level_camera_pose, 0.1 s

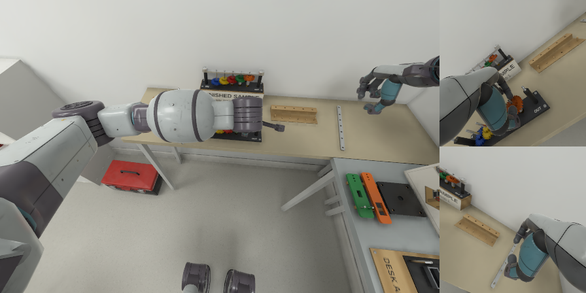R 475 380 411, 0 100 0, 10 0 99, 18, tips 24 31 134, 25 85 136, 9 54 93. L 104 519 431, -2 99 12, -16 11 -98, 10, tips 24 -36 133, 27 -77 136, 9 -56 79. Base. Camera 577, 0 84 54, 100 0 0
R619595353500600500510500599018t500500500i500500500m500500500 L526630358498599512484511402010t500500500i500500500m500500500 B500500500

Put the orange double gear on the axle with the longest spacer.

R620597354499600500506500600015t500504500i501496500 L526630358498599512484511402000t501494498i501506497
